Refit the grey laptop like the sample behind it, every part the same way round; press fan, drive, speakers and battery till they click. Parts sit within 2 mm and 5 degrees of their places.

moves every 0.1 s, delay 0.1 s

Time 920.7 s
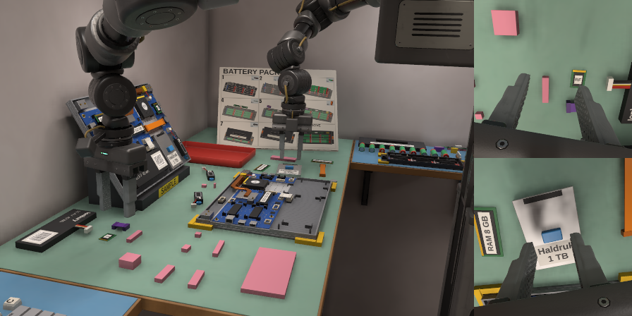C515 R544587578500600500599500484038e564483625 L450580452500600500414500551050e477483406

hold
hold
L501500501
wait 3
R500508500
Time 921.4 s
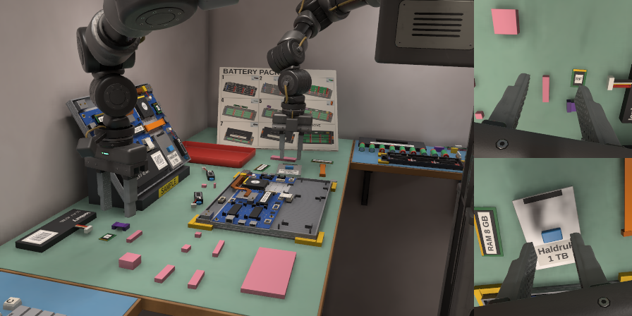C515 R544587578500600500599500484038e564483625 L451580453500600500414500551050e477483406

R500516500
R500518500
R500515500
R499510500
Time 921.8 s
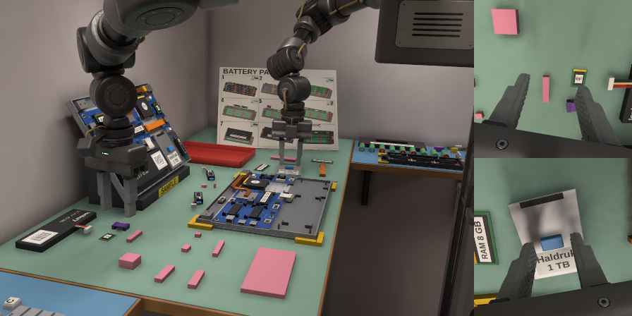C515 R544593578500600500599500484038e564487624 L451580453500600500414500551050e477483406

R500506500
hold
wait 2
R500500500500500500478
hold
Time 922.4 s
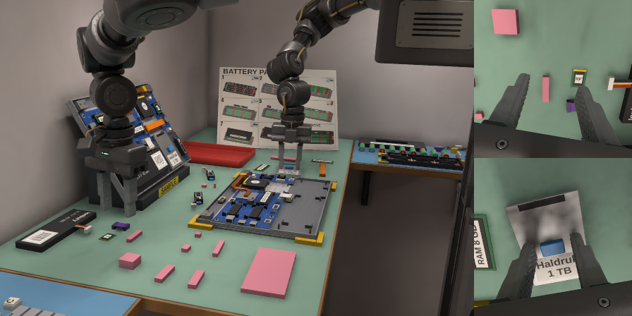C515 R544594578500600500599500484038e564488623 L451580453500600500414500551050e477483406

hold
hold
hold
hold
R500497500
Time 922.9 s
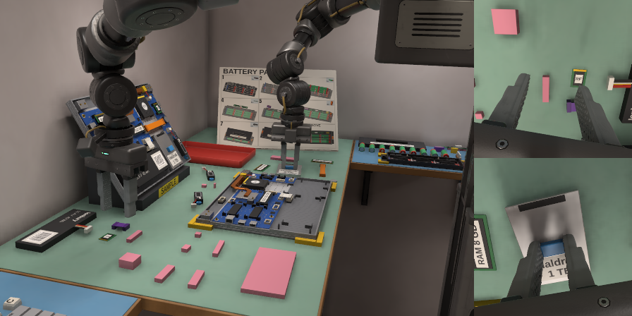C515 R544595578500600500599500484023e564488623 L451580453500600500414500551050e477483406

R500492500500500500490
R500485500
R501477500
R501475497500498500500
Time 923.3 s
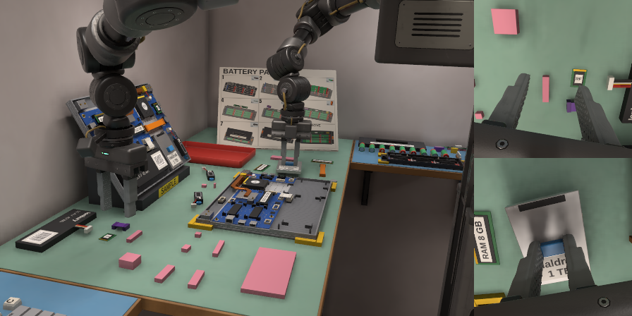C515 R544589578500600500599500484023e564485625 L451580453500600500414500551050e477483406

R500480492500493500500
R501487485500488500500e485492493
R502490480500483500500
R502492477500481500500
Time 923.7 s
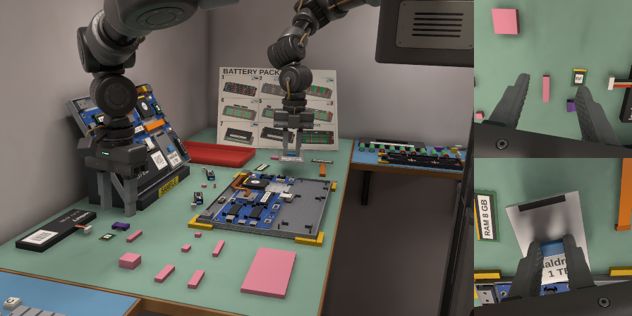C515 R545583573500600500600500498023e560481623 L451580453500600500414500551050e477483406

R502495476500480500500
R502499476500481500500
R502500476500480500500
R502500477500480500500
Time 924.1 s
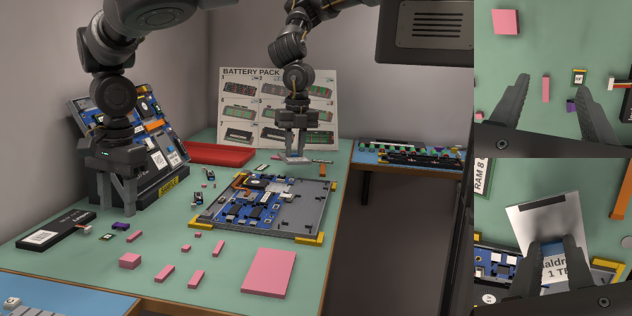C515 R546582563500600500597500525023e552483617 L451580453500600500414500551050e477483406

R502499477500480500500
R503500476500481500500
R503500476500481500500
R502500477500481500500e479503477
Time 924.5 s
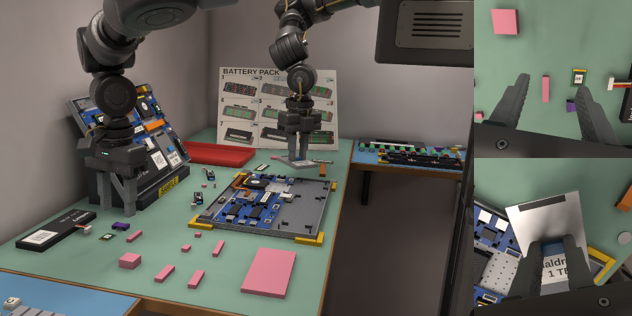C515 R547582554500600500587500550023e544485609 L451580453500600500414500551050e477483406

R502499477500480500500
R502499477500480500500
R503500476500480500500
R502500476500480500500
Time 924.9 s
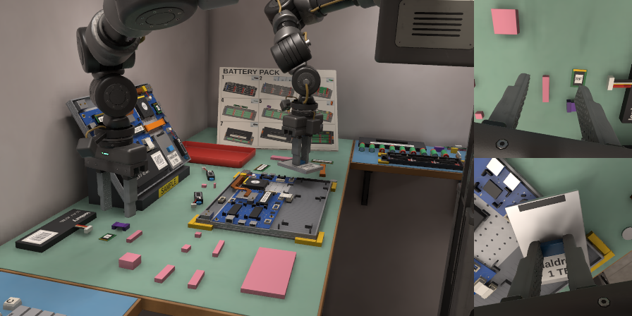C515 R548582545500600500570500571023e536487599 L451580453500600500414500551050e477483406

R502501476500480500500
R502503477500481500500
R502505477500481500500
R503506478500481500500
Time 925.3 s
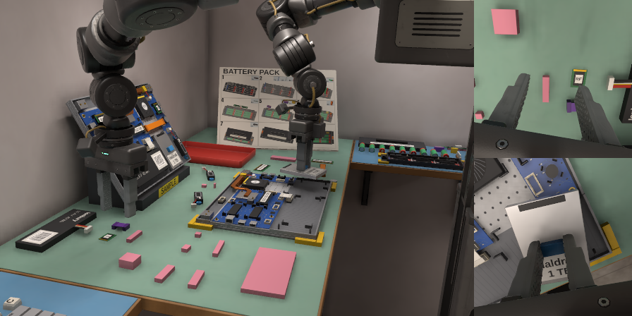C515 R548583536500600500548500588023e531490589 L451580453500600500414500551050e477483406

R503506479500482500500
R502504483500486500500
R501503488500490500500
R501502493500494500500
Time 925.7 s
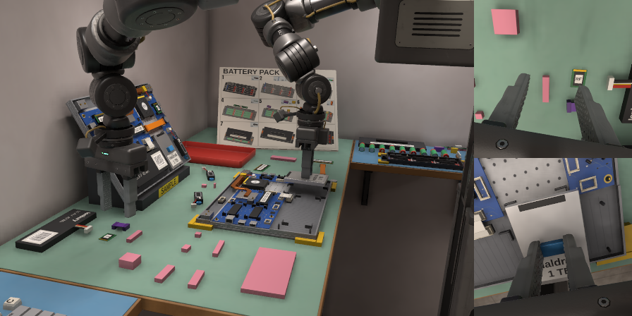C515 R549585529500600500530500596023e528493581 L451580453500600500414500551050e477483406

L500500500
hold
hold
R499507500e501503502
R499514500e504509502
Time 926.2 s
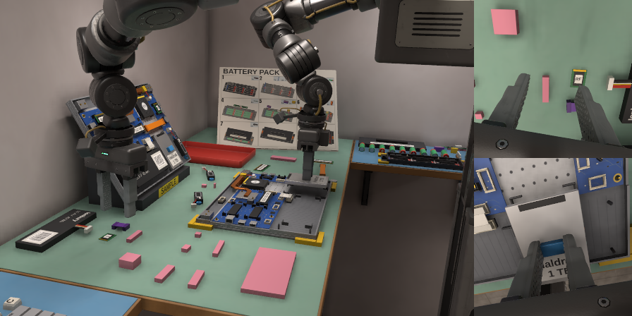C515 R549586528500600500527500596023e528494580 L451580453500600500414500551050e477483406

R499515500e505511503
R500510500e504508503
R500506500e502504502
R501504500e501503501
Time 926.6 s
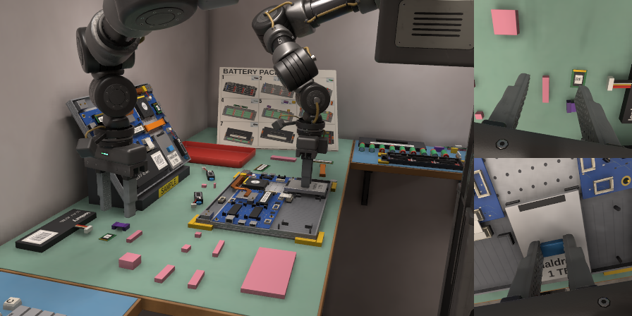C515 R549591528500600500527500596023e529497580 L451580453500600500414500551050e477483406

R500503500e500501501
R500502500
hold
hold
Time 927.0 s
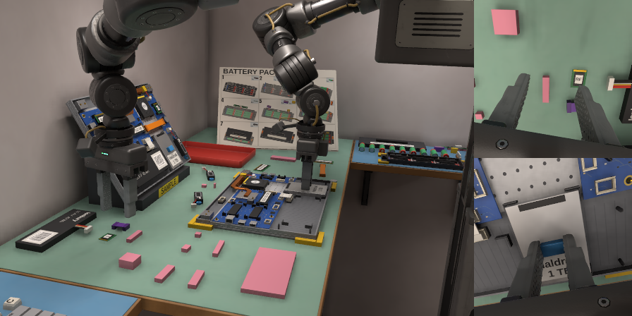C515 R549592528500600500527500596023e529498580 L451580452500600500414500551050e477483406

R500501500499500500510
R500501500500500500505
hold
hold
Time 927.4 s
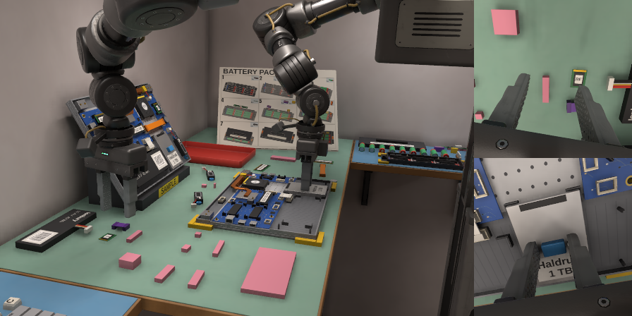C515 R549592528500600500527500596033e529498580 L451580452500600500414500551050e477483406

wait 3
R500500501
R500501501
R500505500
R501508500
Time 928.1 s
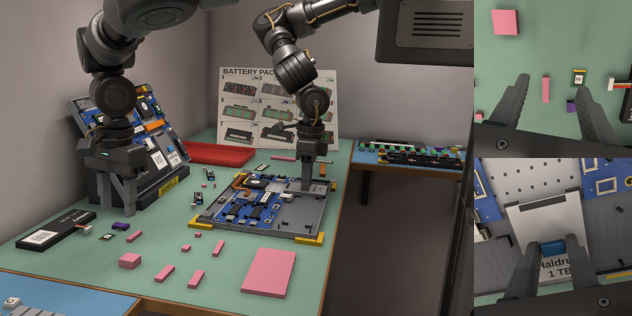C515 R549592528500600500527500596028e529498580 L451580452500600500414500551050e477483406

R501512500
R500513501
hold
hold
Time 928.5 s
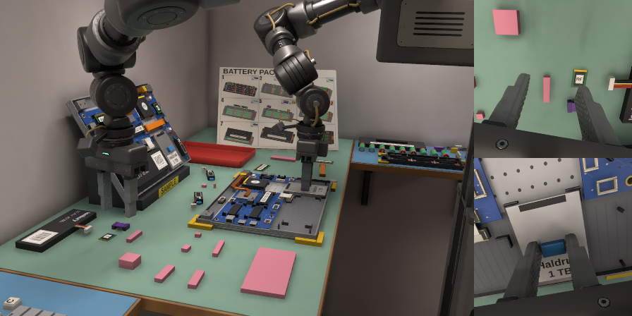C515 R549592528500600500527500596028e530498581 L451580452500600500414500551050e477483406

hold
R500506501
R500498501
R500488501
R502478501500500500506
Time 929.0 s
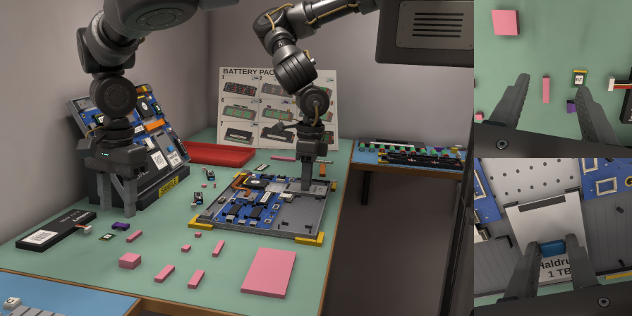C515 R549591528500600500527500596028e529497581 L450581453500600500414500551050e477483406

R509477508500499500500
R517483518500497500500
R524491530500495500500
R529497537500494500500
